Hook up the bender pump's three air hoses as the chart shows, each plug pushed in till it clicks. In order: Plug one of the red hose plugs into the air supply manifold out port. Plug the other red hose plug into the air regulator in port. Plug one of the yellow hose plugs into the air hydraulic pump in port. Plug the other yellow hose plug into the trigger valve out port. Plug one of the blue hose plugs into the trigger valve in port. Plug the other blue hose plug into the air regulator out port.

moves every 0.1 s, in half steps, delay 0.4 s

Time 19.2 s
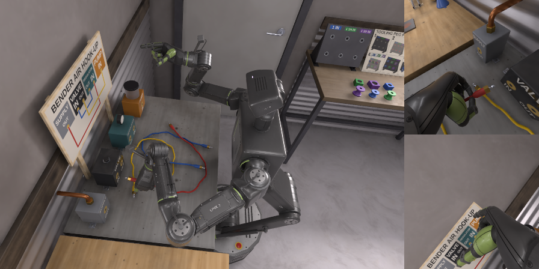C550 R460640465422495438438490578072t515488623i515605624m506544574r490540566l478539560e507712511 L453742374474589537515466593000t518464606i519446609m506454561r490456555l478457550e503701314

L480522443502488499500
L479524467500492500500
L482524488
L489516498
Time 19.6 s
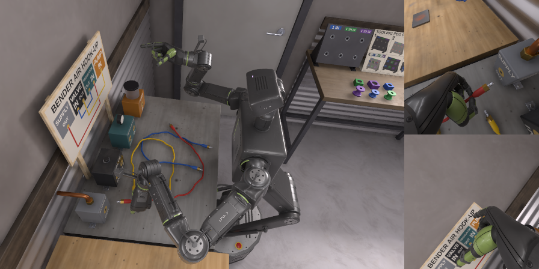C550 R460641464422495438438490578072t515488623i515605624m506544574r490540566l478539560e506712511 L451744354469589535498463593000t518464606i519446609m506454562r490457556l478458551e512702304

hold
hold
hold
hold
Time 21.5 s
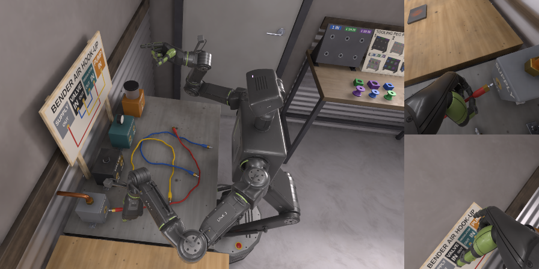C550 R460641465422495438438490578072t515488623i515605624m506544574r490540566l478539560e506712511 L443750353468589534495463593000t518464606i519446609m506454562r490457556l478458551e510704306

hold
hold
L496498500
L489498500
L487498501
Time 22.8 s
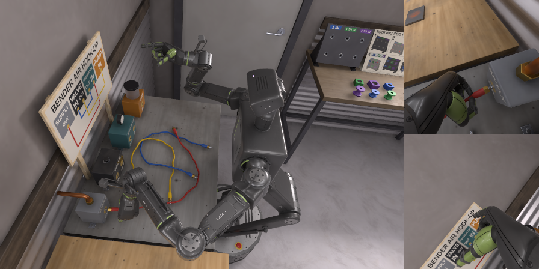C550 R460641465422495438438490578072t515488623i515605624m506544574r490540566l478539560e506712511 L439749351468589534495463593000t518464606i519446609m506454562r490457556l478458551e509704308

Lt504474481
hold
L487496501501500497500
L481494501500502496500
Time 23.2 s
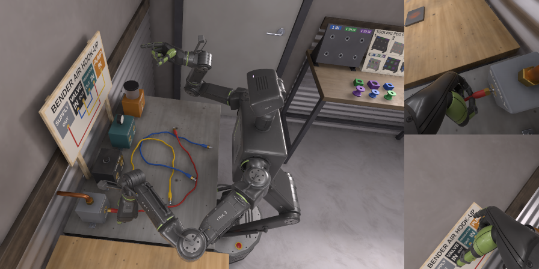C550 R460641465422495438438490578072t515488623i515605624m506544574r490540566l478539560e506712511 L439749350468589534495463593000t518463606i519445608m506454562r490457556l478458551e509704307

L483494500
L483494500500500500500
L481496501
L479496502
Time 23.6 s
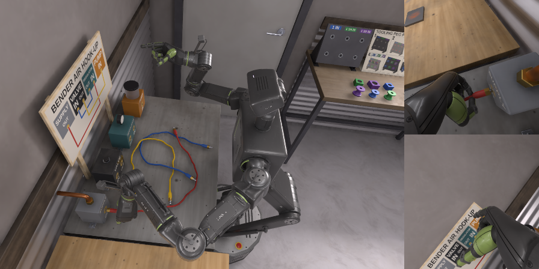C550 R460641464422495438438490578072t515488623i515605624m506544574r490540566l478539560e506712511 L438749350470589534495463593000t518463606i519445608m506454562r490457556l478458551e508704308

L475496501
L475496501
L473496502t504475482
L473496502
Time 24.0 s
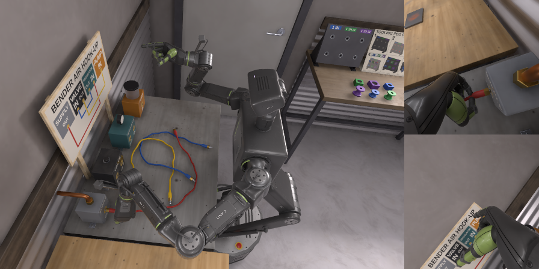C550 R461640464422495438438490578072t515488623i515605624m506544574r490540566l478539560e506712511 L437749350471589534495463593000t518463606i519445608m506454562r490457556l478458551e507704309

L478496500
hold
hold
hold
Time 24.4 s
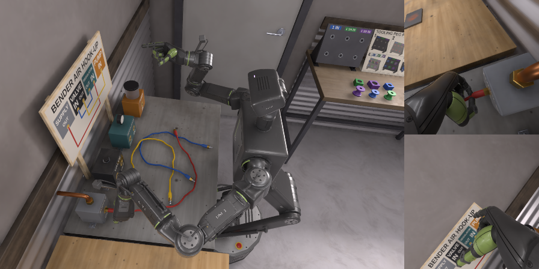C550 R461640465422495438438490578072t515488623i515605624m506544574r490540566l478539560e506712511 L436749350471590534495463593000t518463606i519445608m506454562r490457556l478458551e506704310

L485496499i506525480
L489496498t502482488i504518486m500501503r500501502l500501501
L493496498t501496497i501502496m500501506r500502506l500501503
L495496498t500508500i499490499m500502507l501503506
L495496498t499510502i498489500m500501509r500501504l501502507
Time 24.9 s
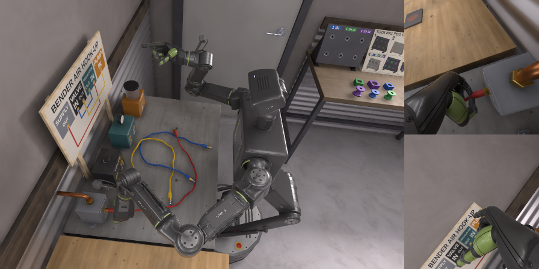C550 R461640465422495438438490578072t515488623i515605624m506544574r490540566l478539560e506712511 L436749350471589534495463593000t518463606i519445608m506454562r490457556l478458551e506704310

L499492498t500511502i498488500r500500502
L509476495t500506501i499495501r500500502
L518456491498504501500t500501500i500499500r500500502
L531440492493518503500i500502500r500500502l500500501
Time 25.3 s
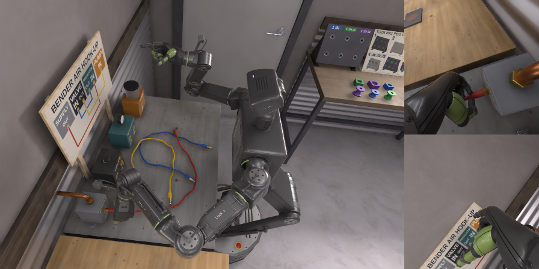C550 R460641465422495438438490578072t515488623i515605624m506544574r490540566l478539560e506712511 L435749350470589534495463593003t517466605i519441607m506456569r490459561l478461555e507704309

L544436498485534506500r500500502
L552440501482542509500i500501500
L555448503481546512500r500501501
L555454503482548515500r500501501
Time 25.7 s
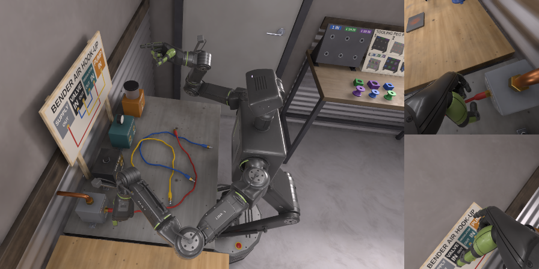C550 R460641464422495438438490578072t515488623i515605624m506544574r490540566l478539560e506712511 L438741348472590534501465594014t517473607i517433608m506456574r490459564l479461559e509701307

L554460501484548515500
L555460498487546516500
L555460498489544517500
L557462497491542516500
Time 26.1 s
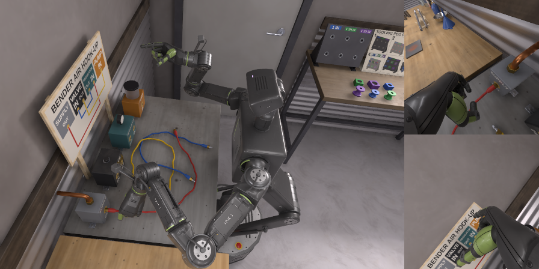C550 R460641465422495438438490578072t515488623i515605624m506544574r490540566l478539560e506712511 L450730348474592530536480591013t517473607i517434608m506456574r490459566l478461560e518697299

L557464497492536514500
L552464497495526510500
L544468498498516507500
L526482501
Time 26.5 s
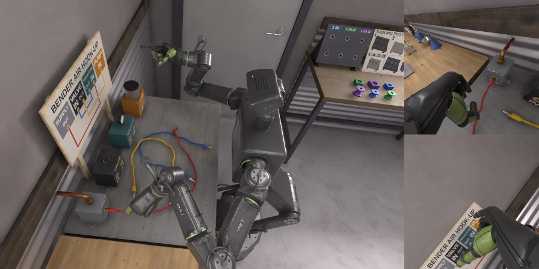C550 R460641464422495438438490578072t515488623i515605624m506544574r490540566l478539560e507712511 L462721348473591531566494575013t517473607i517434608m506456574r490460566l478461560e532696290

L509494501500502500500
hold
hold
hold
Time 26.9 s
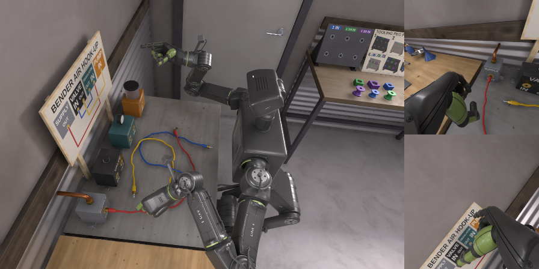C550 R460641464422495438438490578072t515488623i515605624m506544574r490540566l478539560e507712511 L471715347472590533576500565013t517473607i517434608m506456574r490460566l478461560e543695286

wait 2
R503494501501500502500
R501490497501498504500
R500484494503498507500
R498478490504498509500e498490501
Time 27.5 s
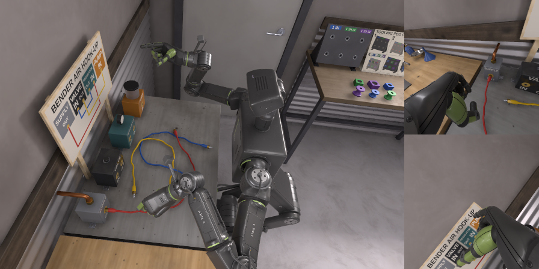C550 R460641464422495438438490578072t515488623i515605624m506544574r490540566l478539560e506712511 L471715347473590533576500565013t517473607i517434608m506456574r490460566l478461560e543695286

R497472486507496512500e500486504
R498466484508494516500e500488506
R497462480509494518500e500488504 Le501494502
R498458477511494522500e501482504
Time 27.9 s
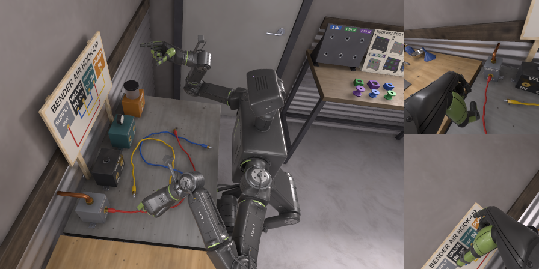C550 R459638463423494437438486577072t515488623i515605624m506544574r490540566l478539560e506711511 L471716347473590533576500565013t517473607i517434608m506456574r490460566l478461560e543695286

R498456473511492524500e503482507
R499456470514490525500e504480509
R500454468515490528500e502480506
R503452464516490530500e502478506
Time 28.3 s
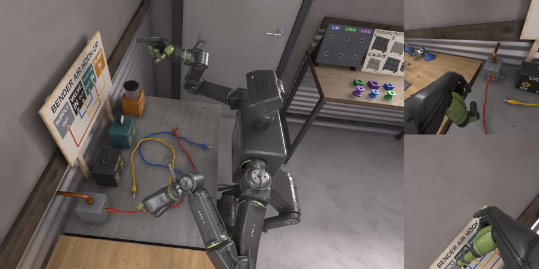C550 R458632459426489434437476574072t515488623i515605624m506544574r490540566l478539560e506709511 L471716347473590533576500565013t517473607i517434608m506456574r490460566l478461560e543695286

R505454464519490531500e503476507
R507458463521490533500e503478507
R510460460522490534500e503476507
R514462458523488536500e505472509
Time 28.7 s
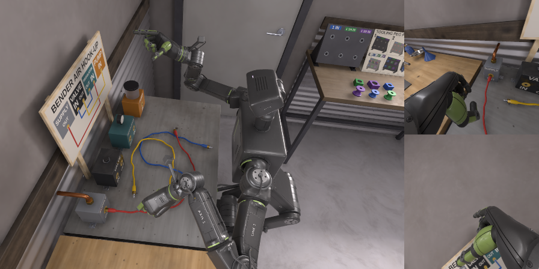C550 R457622452433483427439456566072t515488623i515605624m506544574r490540566l478539560e506705513 L471716347473590533576500565013t517473607i517434608m506456574r490460566l478461560e543694286

R515472460524488536500e509472512
R517478461527486537500e508472510
R520486462530486538500e507474508
R521492466530486538500e511470511
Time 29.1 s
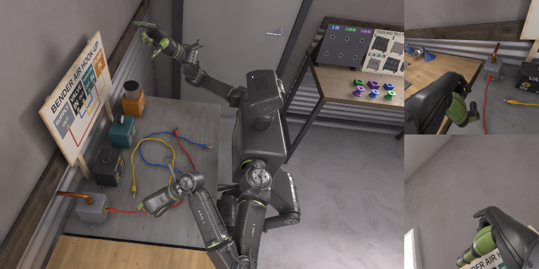C550 R459612441446480419450430551072t515488623i515605624m506544574r490540566l478539560e507697515 L471716347473590533576499565013t517473607i517434608m506456574r490460566l478461560e543694286

R521504471531486537500
R522512474533486536500
R523518481533486536500
R523528487535484536500
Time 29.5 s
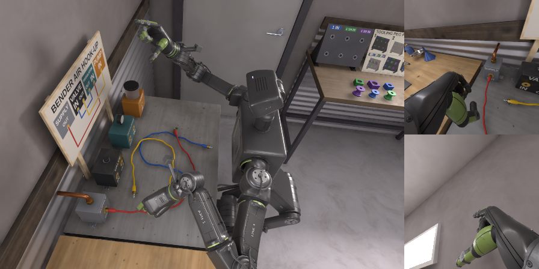C550 R463608431460485410469409529072t515488623i515605624m506544574r490540566l478539560e509691517 L471715347473590533576500565013t517473607i517434608m506456574r490460566l478461560e543695286

R522536491536482533500
R525542497538482532500
R532548499540480532500e516466507
R540552498541478534500e517462504
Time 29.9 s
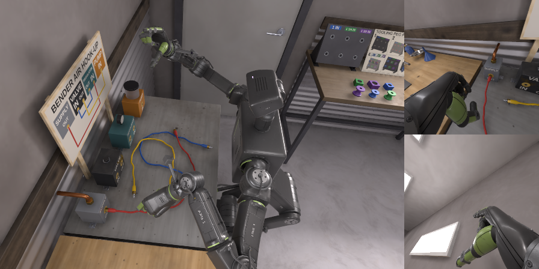C550 R467612425472499404495400503072t515488623i515605624m506544574r490540566l478539560e512684520 L471716347473590533576500565013t517473607i517434608m506456574r490460566l478461560e543695286

R544562492544476537500e515460499
R545580483549474539500e506460489
R543608473557470542500e498462479
R539644468567464545500e492464469
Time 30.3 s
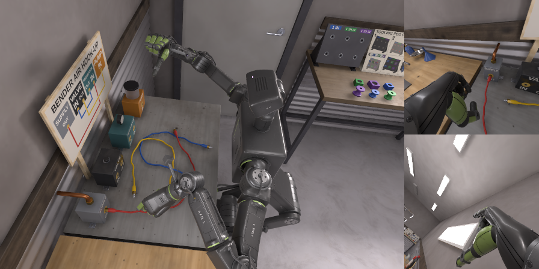C550 R473623424484521404521405475072t515488623i515605624m506544574r490540566l478539560e515677521 L471715347473590533576500565013t517473607i517434608m506456574r490460566l478461560e543695286

R532676473574458547500e487464460
R528692489576452548500e484466453
R525686514577446543500e482470449
R520666541575442533500e485472450
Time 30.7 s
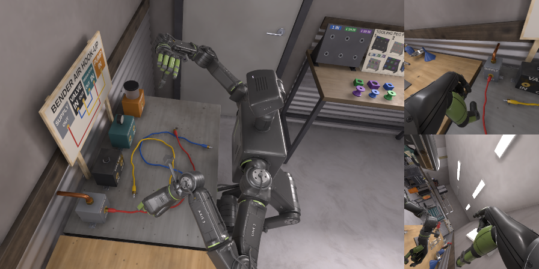C550 R482641421490549413551428454072t515488623i515605624m506544574r490540566l478539560e516671519 L471715347473590533576500565013t517473607i517434608m506456574r490460566l478461560e543695286

R514636565570444525500e488470451
R509608578565446518500e489476455
R504580582562450510500e492480456
R501556581557456504500e492480458
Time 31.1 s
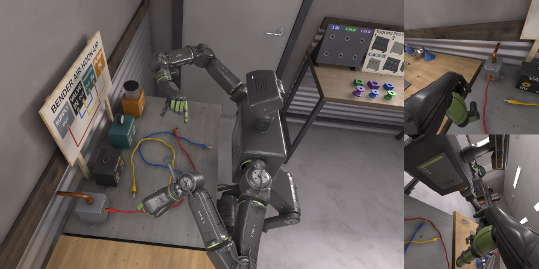C550 R488689421491589455589487457072t515488623i515605624m506544574r490540566l478539560e512663507 L471716347473590533576499565013t517473607i517434608m506456574r490460566l478461560e543695286

R501536575549462500500e494482464
R500520566544466498500e497486469
R498510556537472496500e497488471
R498504546531480497500e498490477
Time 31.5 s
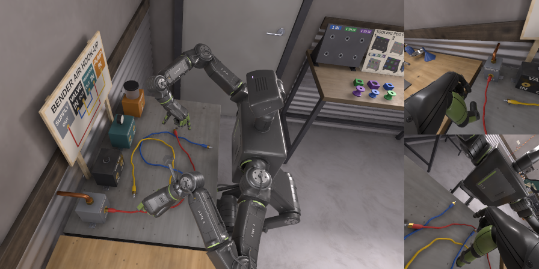C550 R489710437490599492599509492072t515488623i515605624m506544574r490540566l478539560e511659500 L471716347473590533576500565013t517473607i517434608m506456574r490460566l478461560e543695286

R499500537525486497500e499492481
R501496525518490497500
R501496515510494498500
R502498506
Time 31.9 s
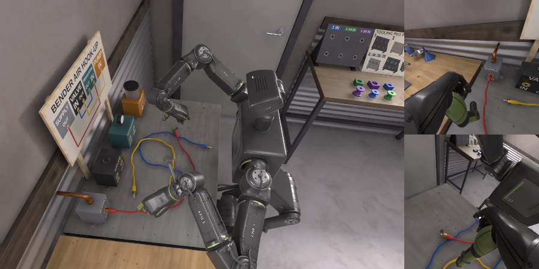C550 R488716454489597523597506522072t515488623i515605624m506544574r490540566l478539560e510656494 L471716347473590533576499565013t517473607i517434608m506456574r490460566l478461560e543695286

hold
R503498501500500500500
hold
hold
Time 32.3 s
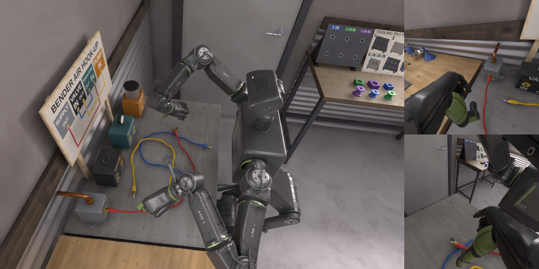C550 R488716460488593536595500530072t515488623i515605624m506544574r490540566l478539560e510654491 L471716347473590533576499565013t517473607i517434608m506456574r490460566l478461560e543695286

hold
R503498503
R504498505
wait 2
R503498501
hold
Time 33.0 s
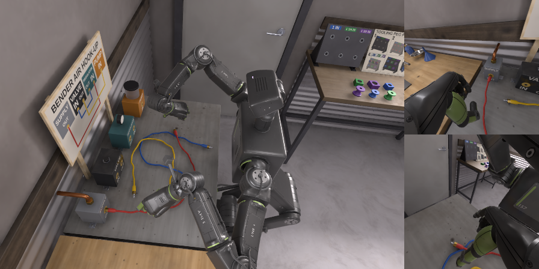C550 R488716460489593536595500531072t515488623i515605624m506544574r490540566l478539560e510654491 L471716347473590533576500565013t517473607i517434608m506456574r490460566l478461560e543695286

R503508501t500509502i500486502e500498494
R503530501t500512501i500483499e499494485
R501554502t500511501i500485497e492506484
R501574502t500510498i500488487
R501584504t500510493i501489484
R501580504t500512486i501490487e470550501
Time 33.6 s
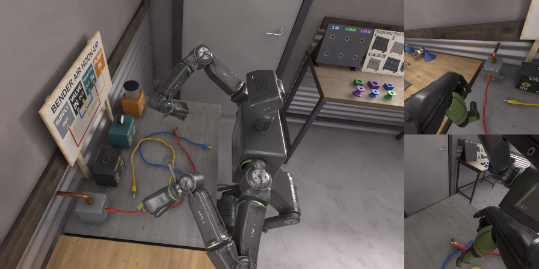C550 R488717460488593536595500530064t515492624i515598625m506544574r490540566l478539560e510654490 L471716347473590533576500565013t517473607i517434608m506456574r490460566l478461560e543695286

R501572502t500511484i501490494
R501560502t501511488i500497498
R501550502501498502500t500507496i500498499
R503538501t500509498i501491497m500500498r500500498l501500498
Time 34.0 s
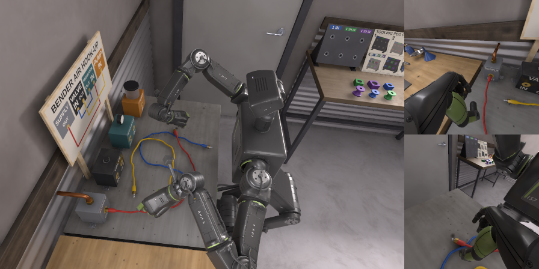C550 R488732460489593536595500530042t515505623i516581614m506544574r490540566l478539560e507659489 L471716347473590533576499565013t517473607i517434608m506456574r490460566l478461560e543695286

R503526501500500500500t500504499i500497500m501500500r500500499l501500500
Rt500502498i500498500
Rt501510496i501492497m500500499r500500499l500500499
Rt501499500i500500501m500500501r500500501l500500501
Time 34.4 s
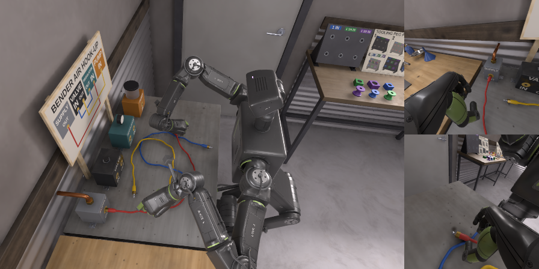C550 R487746460488592537595500531025t516518607i516573607m506544574r490540566l478539560e502668488 L471716347473590533576500565013t517473607i517434608m506456574r490460566l478461560e543695286

Rt501499501i500503501
Rr500500501l500500501
hold
hold
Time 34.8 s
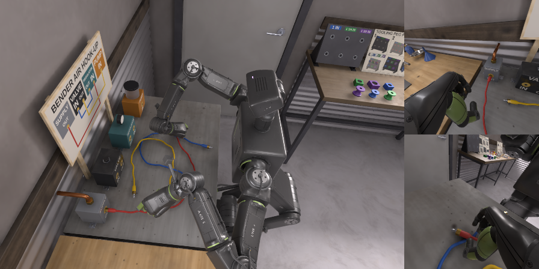C550 R488750460488592537595500531013t516527605i518565605m506544573r490540565l479539559e501670488 L471716347473590533576500565013t517473607i517434608m506456574r490460566l478461560e543695286

R504508499499500492500t500504500i500497500
R505516496501498485500t500505500i500495501
R503516497501496480500
R503516497501498480500i500495500
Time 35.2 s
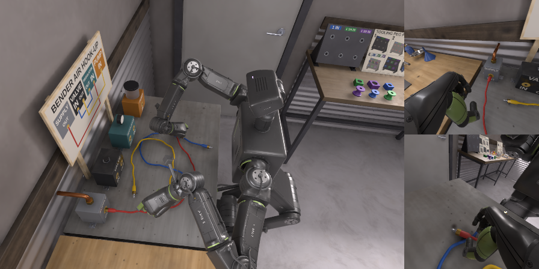C550 R488750460488592537595500531019t517523607i517571607m507543574r490540566l478539560e501670488 L471716347473590533576500565013t517473607i517434608m506456574r490460566l478461560e543695286

R503518497500498483500
R503522497499498487500t500501500
R504522499
R503518501t501502498i501496498m500500499r500500499l500500499
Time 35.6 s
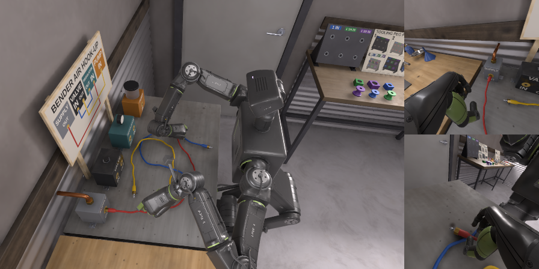C550 R488752459497593537594490532013t517527607i517567608m507543574r490540566l478539560e499674485 L471716347473590533576500565013t517473607i517434608m506456574r490460566l478461560e543695286

R503508503500500500500t500502500i500499500m499500500r501500500l501500500
Rt501504498i501496498m500500499r500500499l501500499
Rt500501501i500502501m500500501r500500501l501500500
R501500502
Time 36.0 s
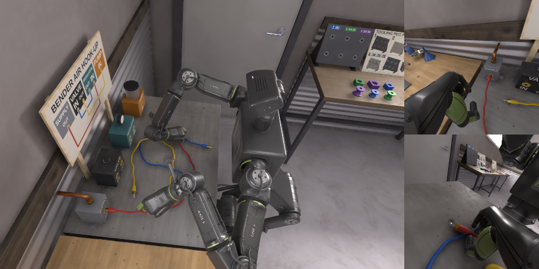C550 R489757458506593537592481533010t517529607i518564608m507543574r490540566l478539560e497680483 L471716347473590533576500565013t517473607i517434608m506456574r490460566l478461560e543695286

hold
Rt500498501
Rt500504501i500495500
R501500504i500495500
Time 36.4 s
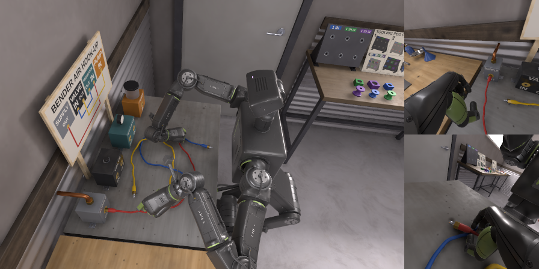C550 R489758458506593537592481533006t518531606i518561607m506543574r490540566l479539559e497681483 L471716347473590533576500565013t517473607i517434608m506456574r490460566l478461560e543695286

Ri500495500
Ri501495500
Ri501495500
Rt500497500i501495500
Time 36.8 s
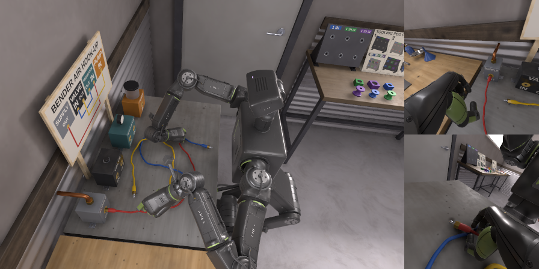C550 R489759458506593537592481533003t518534606i518560608m507543575r490540567l479539559e497681483 L471716347473590533576500565013t517473607i517434608m506456574r490460566l478461560e543695286

Ri501494499
R501502504t500505497i501494496m500500499r500500499
Rt502516491i503486490m500500497r500500497l500500498
Rt503526484i505479483
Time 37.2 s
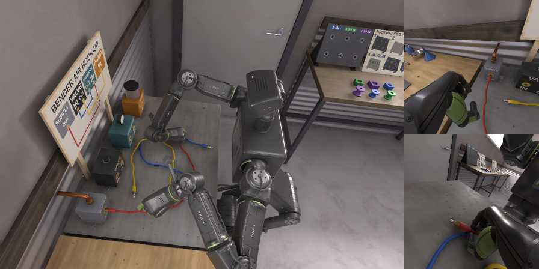C550 R489758458506593537592481533001t518535607i519557609m507543575r490540567l479539559e497681483 L471716347473590533576500565013t517473607i517434608m506456574r490460566l478461560e543695286

Rt503525484i505478483m500500497r500500497l501500497
Rt503522487i505481486m500500497r500500497
Rt502518490i504484489m500500497r500500497l501501497
Rt501514493i502487493m500500497r500500497
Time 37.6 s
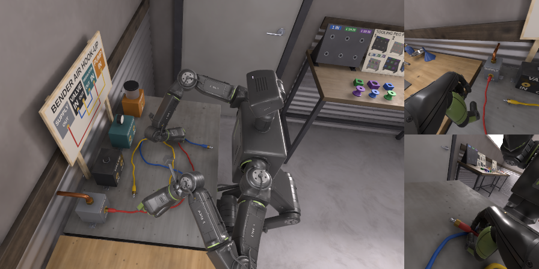C550 R489759459506593537592481533000t518535606i519555607m507543573r490540565l479539558e497681483 L471716347473590533576500565013t517473607i517434608m506456574r490460566l478461560e543695286

R503490501t502516491i503485490m500500497r500500497l500500498
R504472500501498502500t502519489i504483488m500500497r500500497l500500498
R502454499500490504500t501515491i502485490m500500497l500500498
R494442500495478508500t501512494i502488493m500500497r500501497l500501498
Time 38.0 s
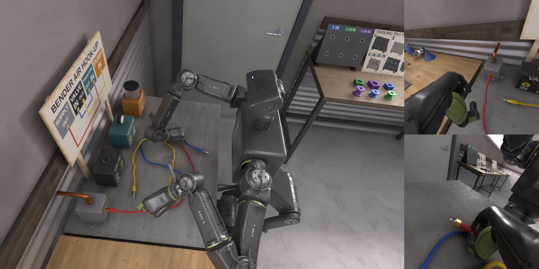C550 R489759459506593537592481533000t518536606i519554607m507544569r490540561l479540555e497681483 L471716347473590533576500565013t517473607i517434608m506456574r490460566l478461560e543695286

R484442504492466512500m500500497l500501498
R472452504488460513500m500501498
R463466504488458513500t502514493i503487492m500501498r499501499l500501499e516464509
R459478505486458514500t502517491i503484490r499502499e515472511
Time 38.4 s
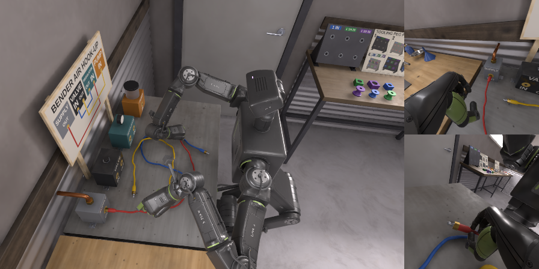C550 R488750458499593536590485541000t518536606i519554607m507544565r490540558l479540552e499674484 L471716347473590533576499565013t517473607i517434608m506456574r490460566l478461560e543695286

R459488505485458512500t502513493i503487492m500501499e512482519
R457494506485458510500t501513493e509492524
R455498507484458508500t502515491i503485490r500501500e511494528
R455502507483460506500t502514492i503486492
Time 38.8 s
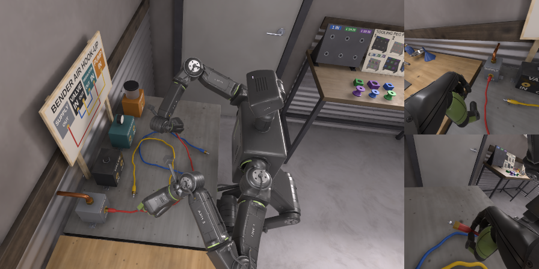C550 R480743458483595525576497565000t518536606i519554608m507545563r490541556l478541551e502667486 L471716347473590533576500565013t517473607i517434608m506456574r490460566l478461560e543695286

R455504507483460506500t502517490i503484489
R455508507485464506500t502519488i504482487
R460512507486468503500t503522486i505480485
R464516506488474502500t503524484i505478483
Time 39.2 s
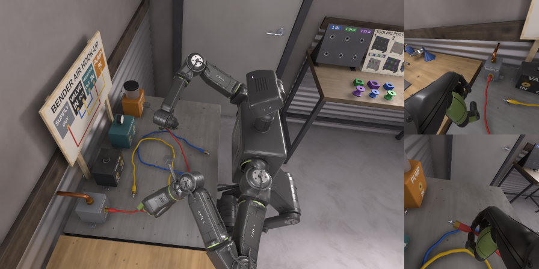C550 R470742458471596506551511585000t518536606i519554608m507545562r490542556l478542551e504665491 L471716347473590533576499565013t517473607i517434608m506456574r490460566l478461560e543695286

R470520505490480502500t504526482i506476481
R480520503494488502500
R489514504498494501500
hold
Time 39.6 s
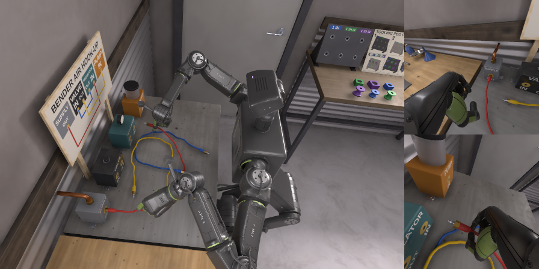C550 R460745458469594487527522594000t518536606i519554608m507545562r490543556l478542551e506667498 L471716347473590533576500565013t517473607i517434608m506456574r490460566l478461560e543695286

R501500502
hold
hold
hold
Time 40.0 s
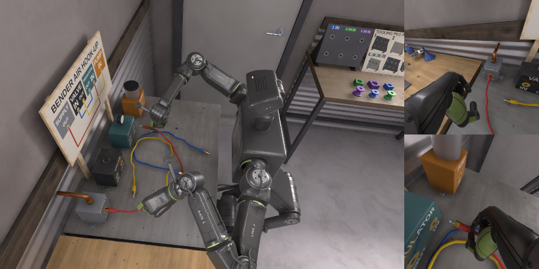C550 R455749458470594481520526595000t518537606i519554607m507545562r490543556l478542551e505670501 L471716347473590533576499565013t517473607i517434608m506456574r490460566l478461560e543695286

R490502495
R479506489
R477506490
R481502495
R489500500
hold
